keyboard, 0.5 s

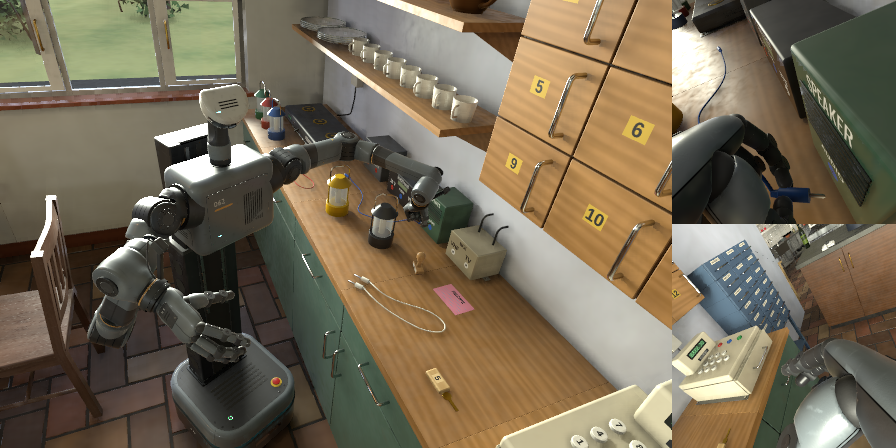R -149 635 580, 81 42 40, 37 16 -92, 96, tips 17 -13 122, 29 106 123, 6 107 125, -18 107 121. L 389 920 1367, 34 94 -5, 40 -19 -90, 1, tips 16 -31 108, 24 -52 109, 6 -45 64, -14 -43 56. Base. Camera 1892, 4 57 82, 100 -7 0

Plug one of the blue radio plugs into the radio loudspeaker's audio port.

L> a9 f37 w8 k1 q17 l5 x1
